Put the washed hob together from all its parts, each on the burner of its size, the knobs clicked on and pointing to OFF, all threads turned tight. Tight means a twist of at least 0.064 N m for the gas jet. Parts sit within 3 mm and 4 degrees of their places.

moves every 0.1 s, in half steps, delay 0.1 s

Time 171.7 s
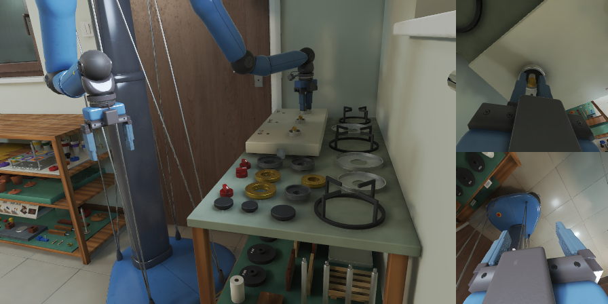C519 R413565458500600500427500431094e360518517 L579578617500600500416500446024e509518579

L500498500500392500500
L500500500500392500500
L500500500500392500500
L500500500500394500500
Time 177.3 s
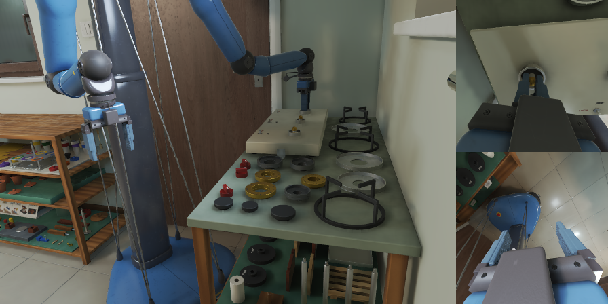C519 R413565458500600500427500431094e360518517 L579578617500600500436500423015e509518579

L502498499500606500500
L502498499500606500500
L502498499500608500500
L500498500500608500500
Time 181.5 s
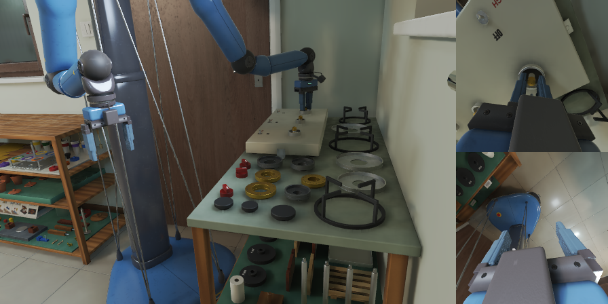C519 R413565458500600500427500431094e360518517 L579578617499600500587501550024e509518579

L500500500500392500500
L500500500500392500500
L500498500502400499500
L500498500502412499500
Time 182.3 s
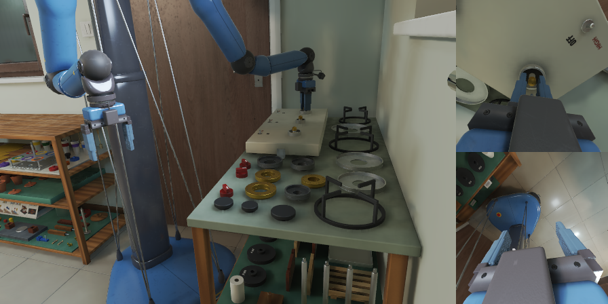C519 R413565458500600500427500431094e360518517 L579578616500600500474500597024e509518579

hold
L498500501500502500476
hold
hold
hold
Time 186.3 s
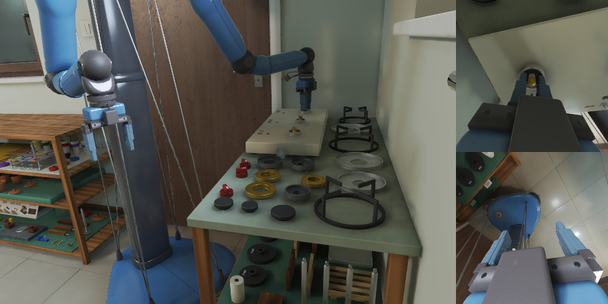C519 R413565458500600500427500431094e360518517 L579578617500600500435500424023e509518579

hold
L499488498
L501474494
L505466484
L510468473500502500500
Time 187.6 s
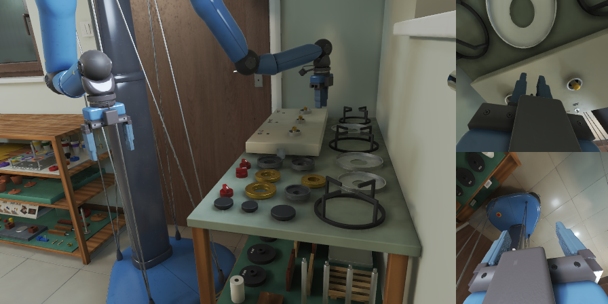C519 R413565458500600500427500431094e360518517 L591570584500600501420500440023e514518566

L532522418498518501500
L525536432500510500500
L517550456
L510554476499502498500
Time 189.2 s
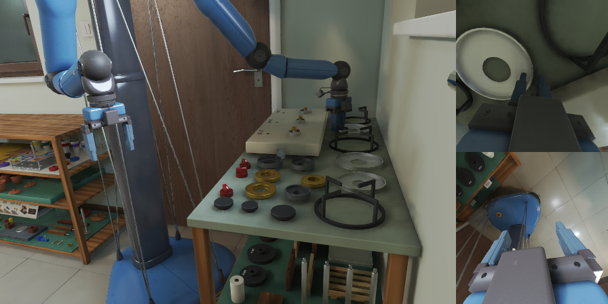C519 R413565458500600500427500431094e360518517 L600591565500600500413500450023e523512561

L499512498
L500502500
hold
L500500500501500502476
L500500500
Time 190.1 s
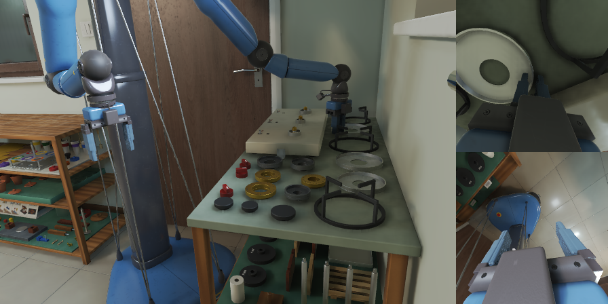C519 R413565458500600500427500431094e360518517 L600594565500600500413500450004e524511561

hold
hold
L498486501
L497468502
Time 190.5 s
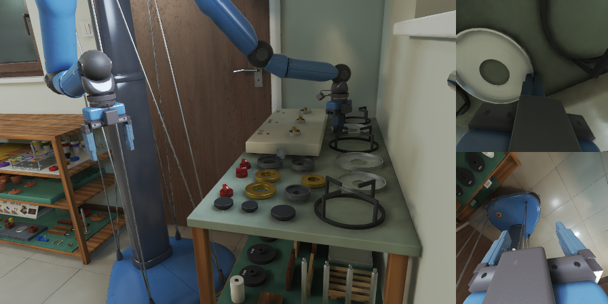C519 R413565458500600500427500431094e360518517 L600593565499600500413500450003e524512561

L495440506499498498500
L487416512499496498500
L476412522500494500500
L467422529501494502500
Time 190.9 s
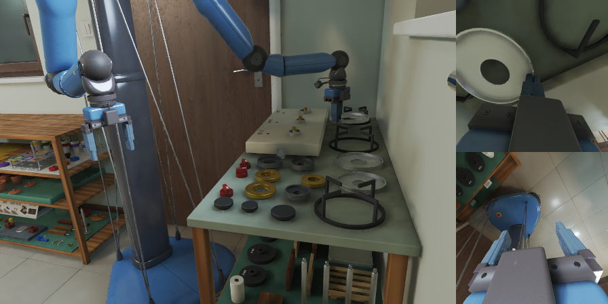C519 R413565458500600500427500431094e360518517 L598579568500600499414500449003e519515561

L465444530500490500500
L466466532500486500500
L456480544501478502500
L442486557500470500500
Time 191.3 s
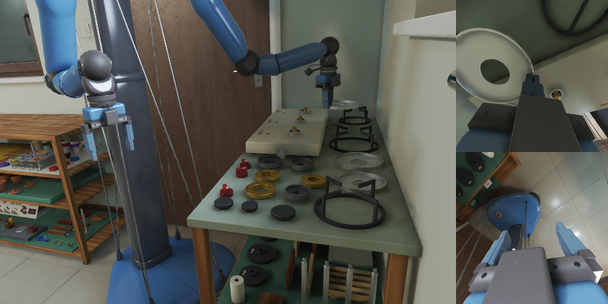C519 R413565458500600500427500431094e360518517 L590568575500600500419500441003e513519563

L429490566502466499500
L423496571502466499500
L431498565500470500500
L443500554501476502500
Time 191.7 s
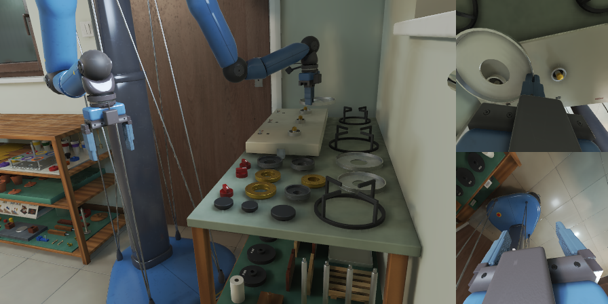C519 R412565458500600500427500431094e360518517 L573567591501600499439500421003e498525567

L460502536501480502500
L476502522500484500500
L483506517500490500500
L483510517
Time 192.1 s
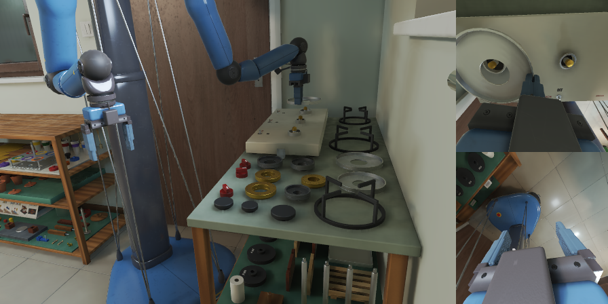C519 R413565458500600500427500432094e360518517 L566568597500600499449499414003e494526568

L487512512503500500500
L493510507
L498506501
hold
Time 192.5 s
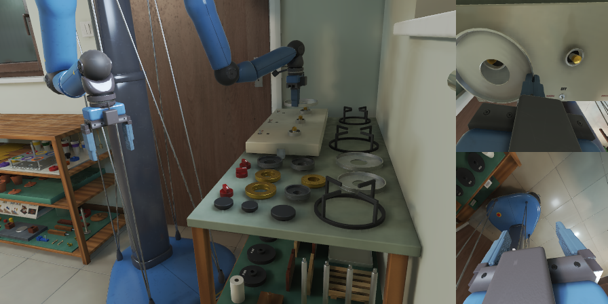C519 R412565458500600500427500432094e360518517 L564570599500600500449500414003e493526568

hold
hold
L507504503
L516512506500500497500
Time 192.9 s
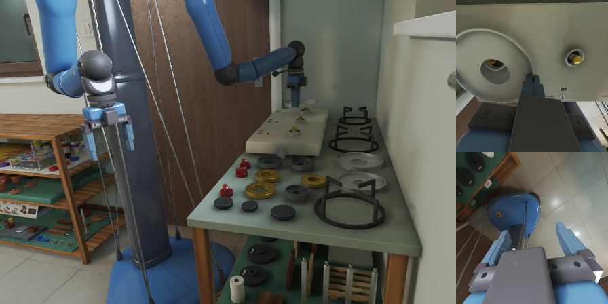C519 R413565458500600500427500431094e360518517 L565570599499600500449500414003e493526568

L523518508
L526520508
L519516506
L507514503
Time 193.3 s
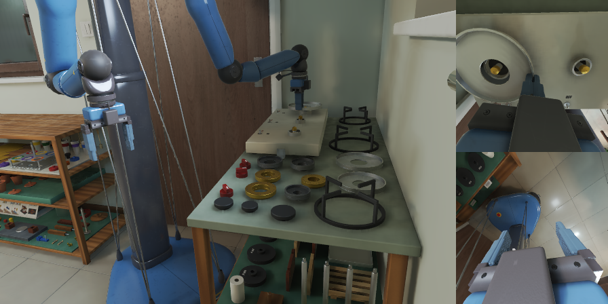C519 R413565458500600500427500431094e360518517 L570575601500600500449500414003e497525569

L501512502
L500510500
L500510500
L500510500
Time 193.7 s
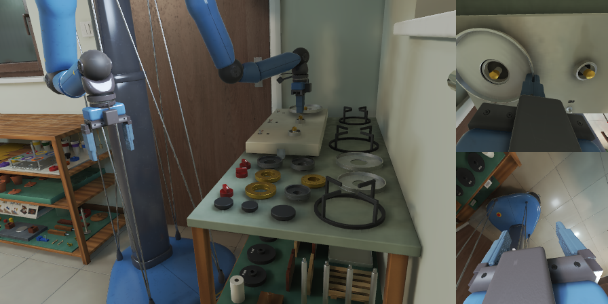C519 R412565458500600500427500431094e360518517 L570577601501600500449500414003e497525569

L500506500
hold
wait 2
L500502500
L500506500
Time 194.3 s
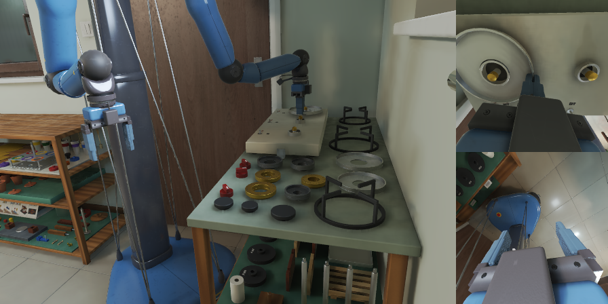C519 R413565458500600500427500431094e360518517 L570579601500600500449500414003e496525569

L500510500
L500510500500500500513
hold
hold
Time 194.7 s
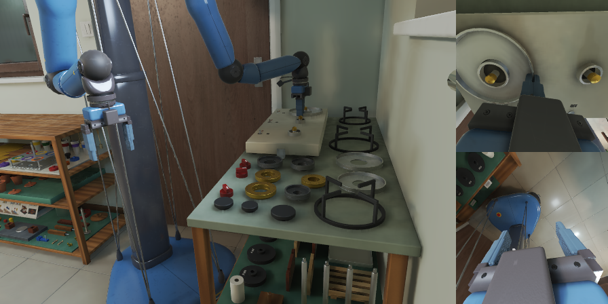C519 R413565458500600500427500432094e360518517 L570581601500600500449500414003e496525569

hold
hold
hold
hold
hold
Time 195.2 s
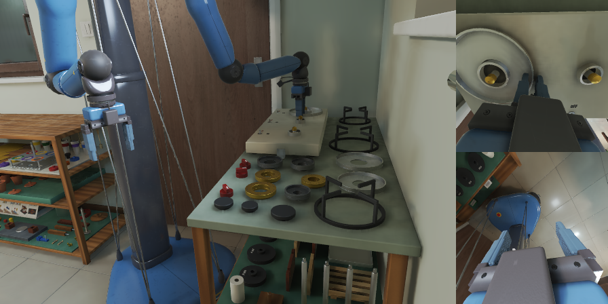C519 R413565458500600500427500431094e360518517 L570581601500600500449500414016e496525569

L500492500
L500482500
L500468500
L499458498
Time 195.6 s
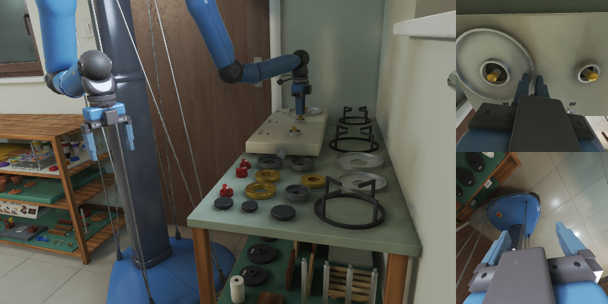C519 R413565458500600500427500431094e360518517 L570577601501600500449500414016e496525569

L500464500
L500476500
L500488500
L500496500
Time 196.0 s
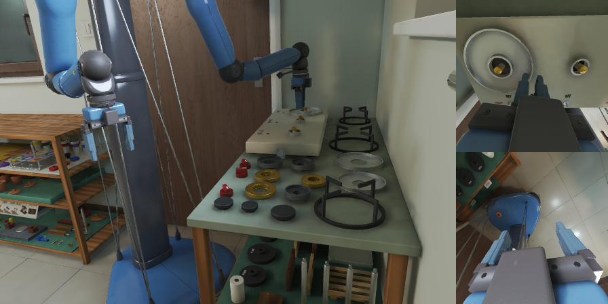C519 R412565458500600500427500431094e360518517 L570571601501600500449500414016e497525570

hold
hold
B502496500
B508485499
B515472498
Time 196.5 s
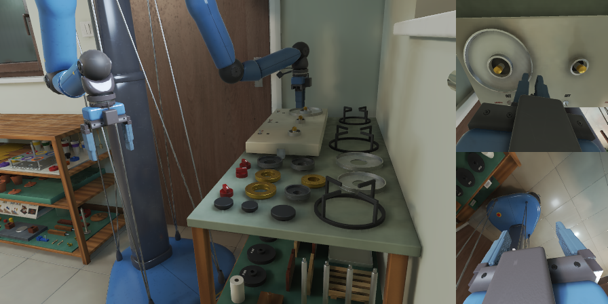C519 R412565457500600500427500432094e360518517 L570572600500600500449500414016e497525569

B519464498
B519464498
B514472498
B507487499
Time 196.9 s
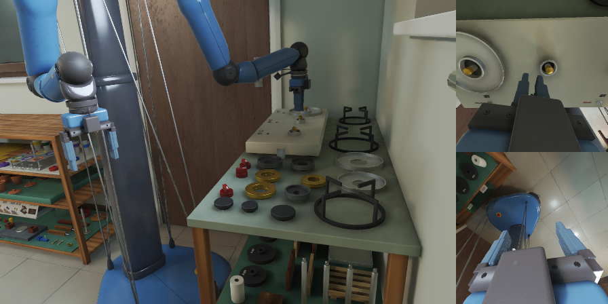C519 R406566440500600500427500432094e355518502 L564571581501600500449501414016e492525554

hold
hold
hold
hold
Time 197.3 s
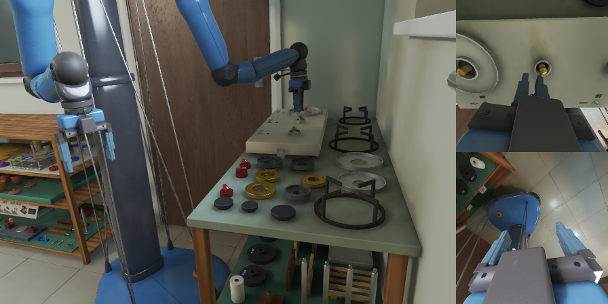C519 R406565440500600500427500432094e354518499 L564572582500600500449500414016e491525550

hold
hold
hold
hold
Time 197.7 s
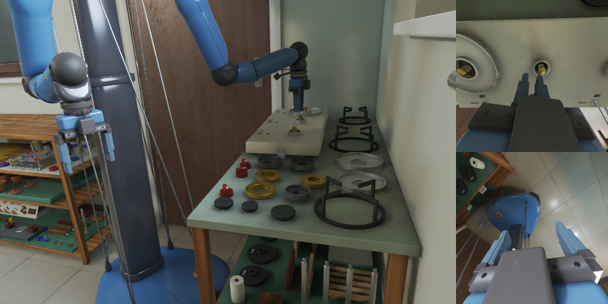C519 R405566438500600500427500432094e354518499 L564571580501600500449501414016e491525550

hold
L502502489500496500506 B500500500
L501498464500492500500
L502498434500490500500
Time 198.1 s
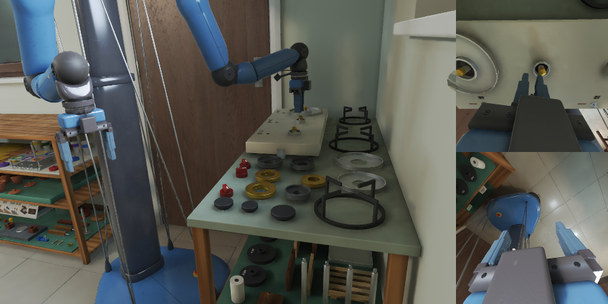C519 R406565439500600500427500432094e354518499 L564572578500600500451500413016e490525549

L505500415500486500500
L504504418500486500500
L505506429500488500500
L505506439500482500500
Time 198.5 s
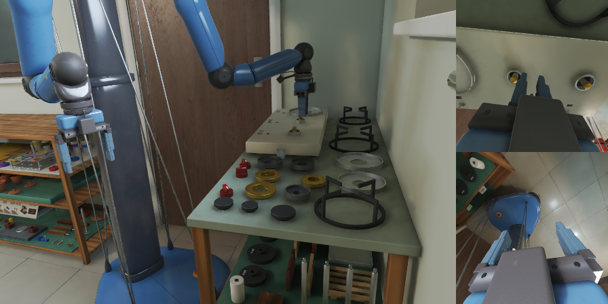C519 R405565439500600500427500432094e353518499 L565572560500600501460501408022e488526543

L503504440500476500500
L505506422497472500500
L505508402497472500500
L505510392500472500500
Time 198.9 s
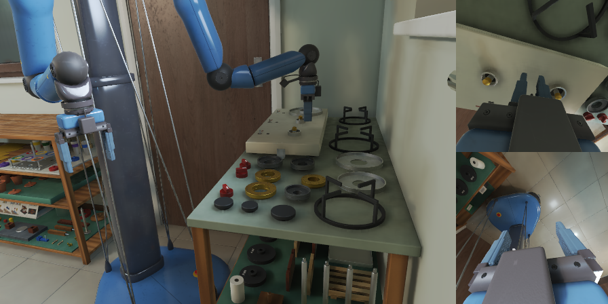C519 R405565439500600500427500432094e354518499 L566574545500600500477500403022e487527540

L507510391500472500500
L508510392500474500500
L506510394499474498500
L506510394497472500500
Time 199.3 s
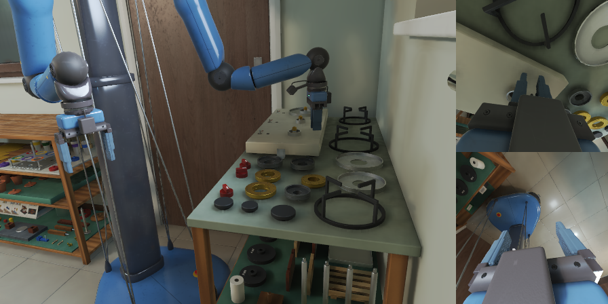C519 R405565439500600500427500432094e353518499 L568576518501600501500501400022e489526533

L508510392497472500500
L507510391500474500500
L507510391500474500500
L508510392497472500500
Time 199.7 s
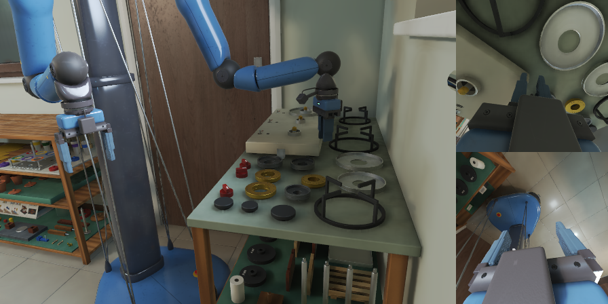C519 R405565439500600500427500432094e353518499 L569579494500600501521501402022e495523524

L506510394497472500500
L505508399500474500500
L506508406500476500500
L505506429499478498500
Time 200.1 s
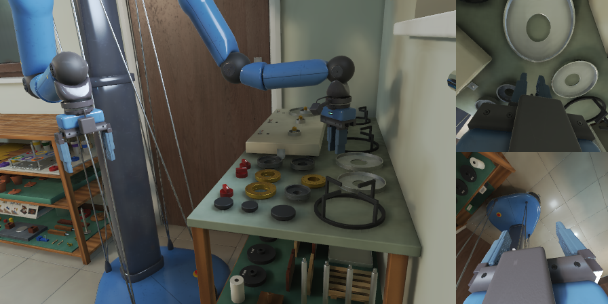C519 R405565439500600500427500432094e353518499 L570581474500600501538501408022e501519516

L503504453497482500500
L502506466497490500500
L503510470500496500500
L502516476500498500500
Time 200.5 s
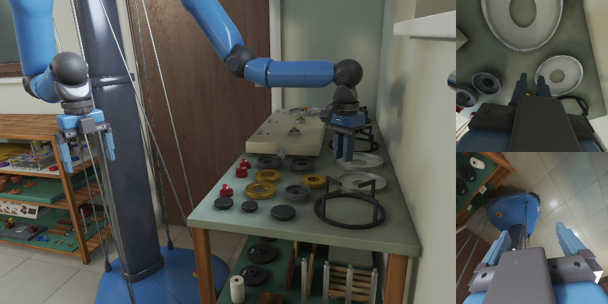C519 R405565439500600500427500432094e353518499 L571582463500600500548500412022e505514508

L502516486
L499510496
hold
hold
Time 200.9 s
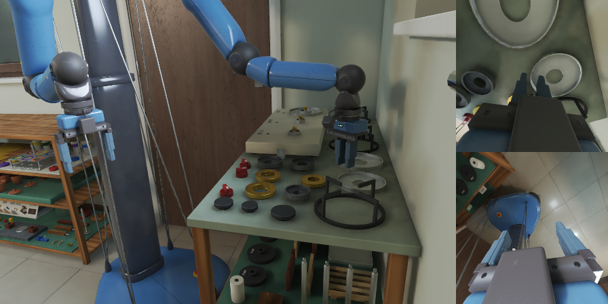C519 R405565439500600500427500432094e354518499 L571585460500600501549500413022e507512506

hold
L500508500
L500518500
L497526500
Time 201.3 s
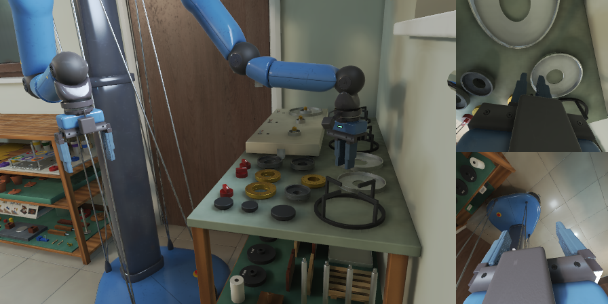C519 R405565439500600500427500432094e354518499 L571587460500600501549500413022e507511505

L497530500
L498528501498500501500
L500520500
L500510500
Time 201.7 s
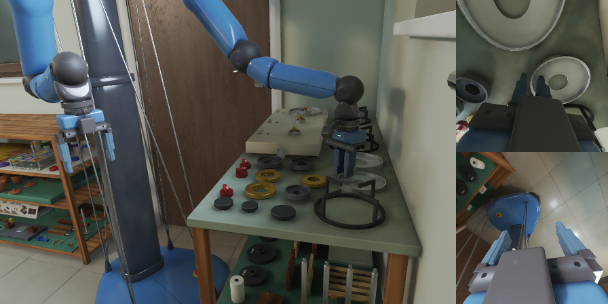C519 R405565439500600500427500432094e354518499 L571593460499600500549500413022e509510505

hold
hold
L498500501500500500478
hold
hold
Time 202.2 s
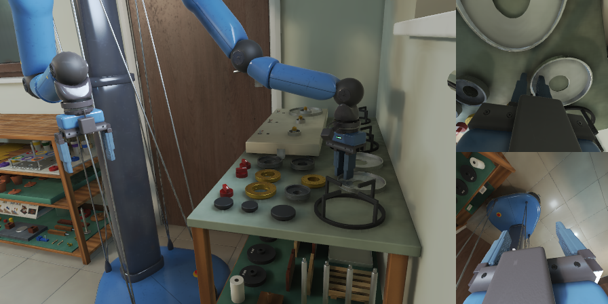C519 R405565439500600500427500432094e354518499 L571594460500600500549500413022e509510505

hold
hold
hold
hold
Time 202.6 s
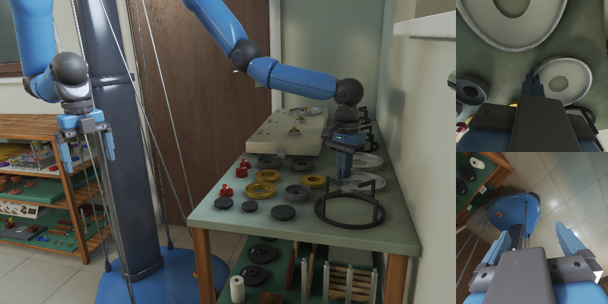C519 R405565439500600500427500432094e354518499 L571594460500600500549500413003e509510505

hold
L501486504
L499474513
L497460537499502498500
L493448562500506500500
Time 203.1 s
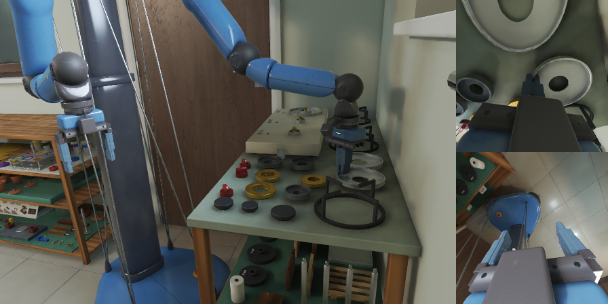C519 R405565439500600500427500432094e354518499 L571590463500600500548500412003e508511506

L491442579500506500500
L491442586500506500500
L491444589500506500500
L492448590501506502500
